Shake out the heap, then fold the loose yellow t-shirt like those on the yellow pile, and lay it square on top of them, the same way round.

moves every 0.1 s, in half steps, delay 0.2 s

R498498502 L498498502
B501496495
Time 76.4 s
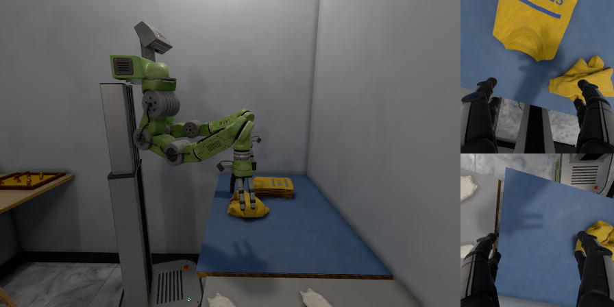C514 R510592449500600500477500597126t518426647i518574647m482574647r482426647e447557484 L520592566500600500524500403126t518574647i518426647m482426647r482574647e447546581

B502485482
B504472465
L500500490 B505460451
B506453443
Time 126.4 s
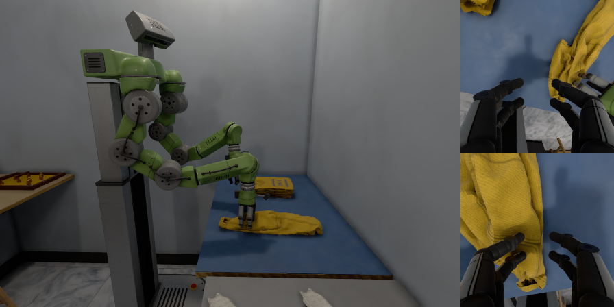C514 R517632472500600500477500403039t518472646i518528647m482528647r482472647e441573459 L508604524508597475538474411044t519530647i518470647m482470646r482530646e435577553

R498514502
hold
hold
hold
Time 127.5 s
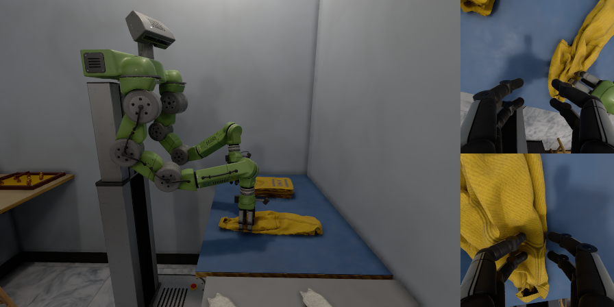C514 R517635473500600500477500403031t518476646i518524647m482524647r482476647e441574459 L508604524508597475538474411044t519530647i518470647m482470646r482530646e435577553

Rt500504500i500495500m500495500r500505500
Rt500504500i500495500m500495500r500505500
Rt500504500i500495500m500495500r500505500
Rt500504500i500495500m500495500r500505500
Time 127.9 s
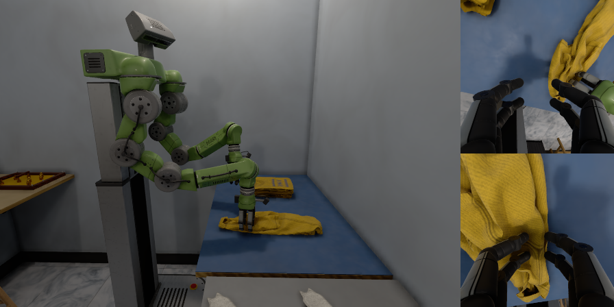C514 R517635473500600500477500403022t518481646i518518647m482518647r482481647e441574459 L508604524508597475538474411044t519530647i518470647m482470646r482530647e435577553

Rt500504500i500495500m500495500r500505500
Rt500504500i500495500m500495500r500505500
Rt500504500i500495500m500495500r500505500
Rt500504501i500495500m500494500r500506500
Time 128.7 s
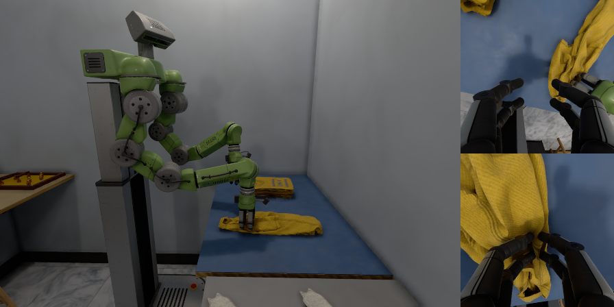C514 R517635473500600500477500403003t518489647i518508647m482509648r482490648e441574459 L508604524508597475538474411044t519530647i518470647m482470646r482530646e435577553

Rt500507499i500492499m500493498r500505498
Rt500509496i500487494m500485493r500515493
Rt500527484i500462474m500460474r500540474
Rt500541468i500447448m500446448r500555448
Rt500545460i500444436m500443436r500559435
Rt500545461i500444437m500443437r500558436
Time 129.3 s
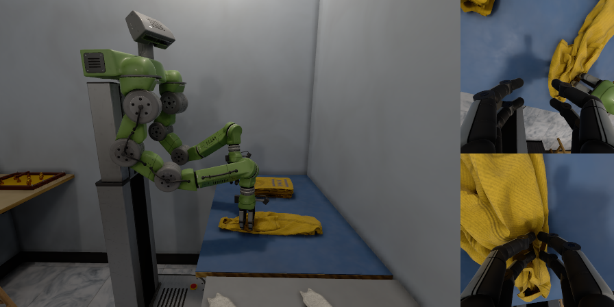C514 R517635473500600500477500403000t518492648i518507648m482508648r482490648e441574459 L508604524508597475538474411044t519530647i518470647m482470646r482530646e435577553

Rr500558437
Rt500544462i500444438
hold
hold
Ri500445439
hold
hold
Rt500545463
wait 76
Re502512500
hold
R498494498500502500500e500516500 L498502498e502500500
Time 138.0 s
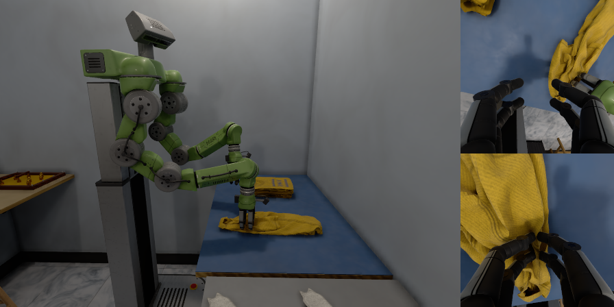C514 R517635473500600500477500403000t518491646i518506647m482507647r482491648e441575459 L508604524508597475538474411044t519530647i518470647m482470646r482530646e435577553

R496486494500504500500 L500504494502498500500
R494476490502510500500 L500508486504498500500
R493462484502514500500 L501512480506498502500
R489462476500520500500 L501516474506498502500
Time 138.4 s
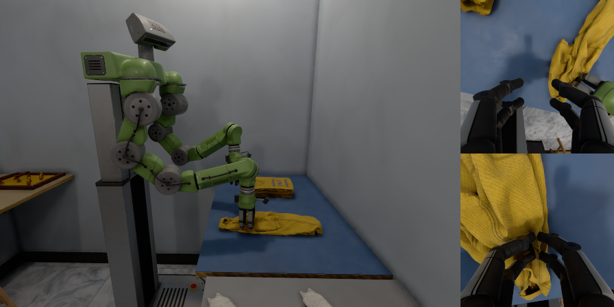C514 R516633472500600500474500403000t518491646i518506647m482507647r482491648e440576459 L508605523508597476539475411044t519530647i518470647m482470646r482530646e435578553

R485470467502528500500 L501520468508498502500
R481480465504532500500 L501524464510498502500
R481488463504532500500 L501524464510498502500
R481492461504534500500 L501522466508498502500
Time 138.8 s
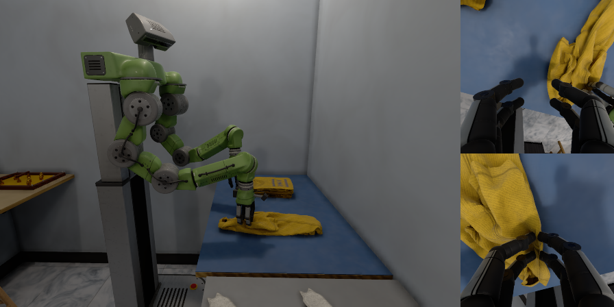C514 R514626467501600502458502409000t518491646i518506647m482507647r482491648e437575457 L508609517506598482541481411044t519530647i518470647m482470646r482530646e438579551

R481494461504534500500 L501520468508498504500
R479494461504532500500 L501520470508498504500
R479496461504532500500 L501522468508498502500
R477496459504534500500 L501522468508498502500
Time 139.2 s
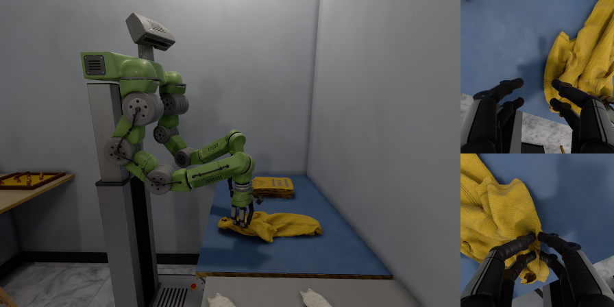C514 R510625459502600505438505422000t518491646i518506647m482507647r482491648e433576456 L509614510504599489543488410044t519530647i518470647m482470646r482530646e442579548

R477498457504534498500 L501520470510498502500
R477498459504530498500 L499518474508498502500
R479498463504528500500 L499516476508500502500
R483498469504522500500 L499512482506500502500
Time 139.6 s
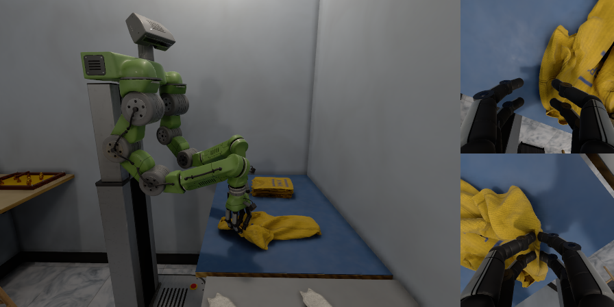C514 R506624450504600508421508439000t518491646i518506647m482507647r482491648e428577456 L509619503501600496544496410044t519530647i518470647m482470646r482530646e446579544

R487498478502516500500 L498508486504498500500
R490500488500510500500 L498504492
Rm500444438 L498502498500500500500
R498498500
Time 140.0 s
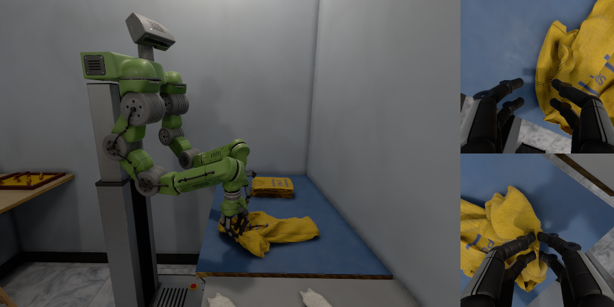C514 R503624444506599510413510452000t518491646i518506647m482507647r482491647e426577456 L509621500500600500545500411044t519530647i518470647m482470646r482530646e448579541

hold
R498498500500502500500
hold
hold
hold
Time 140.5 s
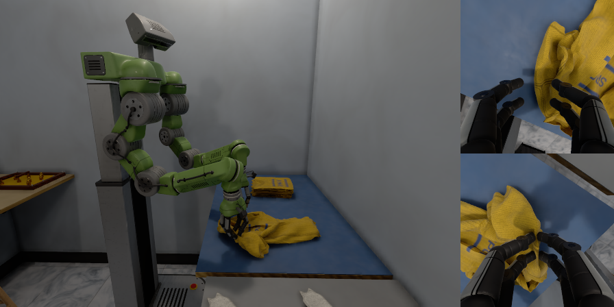C514 R503624443506599509412509453000t518491646i518506647m482507647r482491647e426577456 L510621500500600500545500411044t519530647i518470647m482470646r482530646e448579541

hold
L494518498500498500500t500497500i500502500m500502500r500498500
L488538496500494500500t500495500i500505500m500505500r500495500
L488546496500494500500
L492546498500494500500t500495499i500507499m500507499r500493499
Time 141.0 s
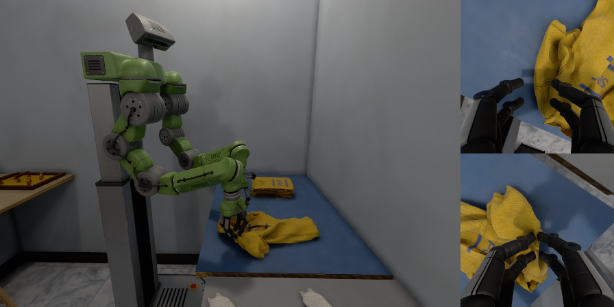C514 R503624443506599509412509453000t518491646i518506647m482507647r482491647e426577456 L509625499500600500546500411041t519528647i518471647m482471646r482529646e447581542

L494542498t500483494i500524492m500523492r500477492
L496536498t499500500i500501500m500501500r500499500
L498526498t500504501i500495501
L498518498
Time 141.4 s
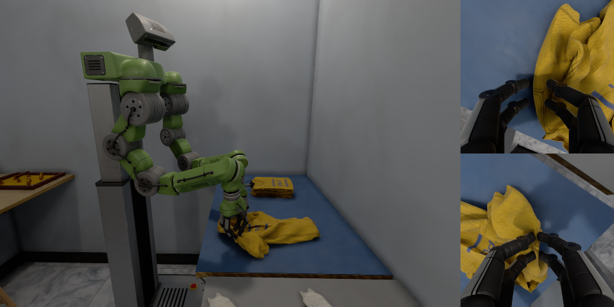C514 R503624443506599509412509453000t518491646i518506647m482507647r482491647e426577456 L508634498500600500549501413013t518516644i518487643m482486643r482514643e446584542

L498510500
hold
hold
hold
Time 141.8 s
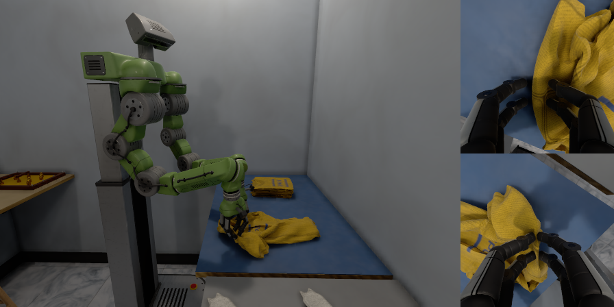C514 R503624443506599509412509453000t518491646i518506647m482507647r482491647e426577456 L508637498500600500549500413034t519525646i518475646m482476646r482524646e446585542

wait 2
L500500500
L500502500
hold
L498502502r500501500
hold
Lr500502501
hold
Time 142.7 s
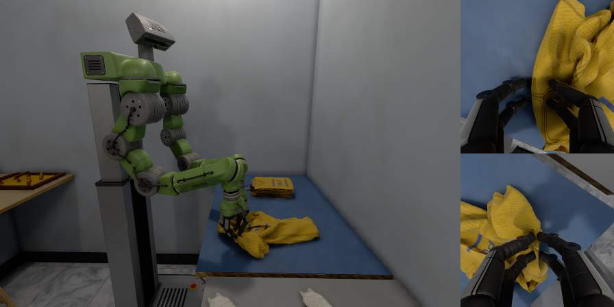C514 R503624443506599509412509453000t518491646i518506647m482507647r482491647e426577456 L508637498500600500549500413034t519525646i518475646m482476646r482524646e446585542

Lr500502501
hold
Lt500500501r500503501
Lt500496500i500504500m500504500r500496500
hold
Lt500495500i500504500m500504500
Lt500495500i500504500m500504500r500496500
Li500504500m500504500r500496500
L496504502t500495500i500504500m500504500
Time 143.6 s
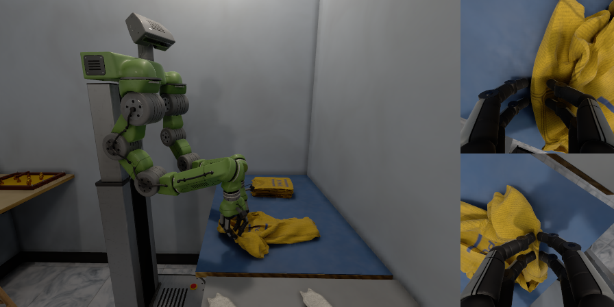C514 R503624443506599509412509453000t518491646i518506647m482507647r482491647e426577456 L508637498500600500549500413026t518521646i518479646m482479646r482521646e446585542

Lt500495500i500504500m500504500r500496500
L496502502i500504500m500504500
Lt500495500i500504500m500504500r500496500
Lt500496500i500504500m500504500
